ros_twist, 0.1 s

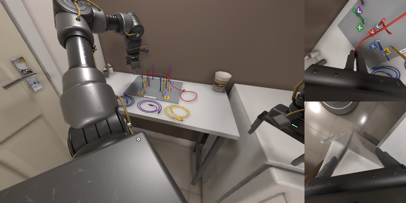R 522 80 907, 0 0 -100, 0 100 0, 110. L 332 766 908, 7 31 -95, -13 -94 -32, 8. Camera 91 75 1252, 37 68 -63, 88 -48 0

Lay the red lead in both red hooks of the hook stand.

right_twist: {linear: {x: 0.000, y: 0.000, z: 0.000}, angular: {x: 0.00, y: 0.00, z: 0.00}}
right_gripper: {position: 0.110}
left_twist: {linear: {x: -0.083, y: 0.102, z: -0.122}, angular: {x: -0.51, y: -0.44, z: 0.15}}
left_gripper: {position: 0.000}
